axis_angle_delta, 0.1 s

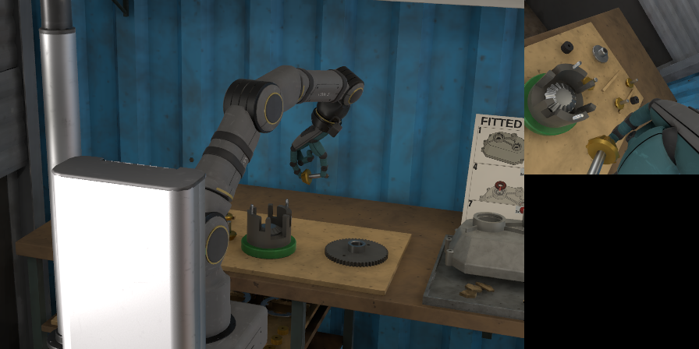R 558 -68 177, 16 -19 -97, 7 98 -18, 25, tips 13 13 104, 13 64 105, 6 37 54. Base. Camera -1179 -529 760, 90 30 -31, 32 -95 2

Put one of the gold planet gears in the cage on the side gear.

position: -4.4 3.0 -2.1; rotation: 0.73 0.66 0.17 11.6; gripper: 1.0; thumb: 0.1 1.2 -0.2; index: 0.1 -1.1 -0.2; middle: 0.0 0.0 0.0
base: 0.0 0.0 0.0
